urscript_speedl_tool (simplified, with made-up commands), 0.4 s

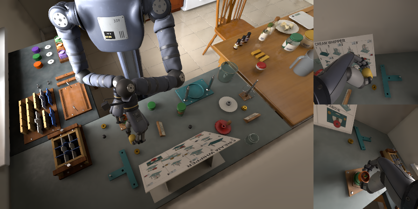R -225 842 408, 1 100 0, -27 1 -96, 31, tips 15 23 124, 24 69 125, 6 69 125, -10 42 56, -22 42 51. L -128 663 221, -29 91 -31, -72 0 69, 24, tips 15 -25 124, 24 -63 126, 6 -65 125, -10 -43 56, -22 -42 51. Base. Camera 1655, -3 86 50, 100 4 0

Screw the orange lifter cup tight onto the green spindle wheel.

right: speedl(in_tool([-0.001, 0.001, 0.001, -0.01, 0.00, 0.18]), a=5)
right: rq_move(213)
right: set_thumb([0.000, 0.000, 0.000])
right: set_index([0.000, 0.000, 0.000])
right: set_middle([0.000, 0.000, 0.000])
right: set_ring([0.000, 0.000, 0.000])
right: set_little([0.000, 0.000, 0.000])
left: speedl(in_tool([0.000, 0.000, 0.000, 0.00, 0.00, 0.00]), a=5)
left: rq_move(230)
left: set_thumb([0.000, 0.000, 0.000])
left: set_index([0.000, 0.000, 0.000])
left: set_middle([0.000, 0.000, 0.000])
left: set_ring([0.000, 0.000, 0.000])
left: set_little([0.000, 0.000, 0.000])
set_base([0.000, 0.000, 0.000])
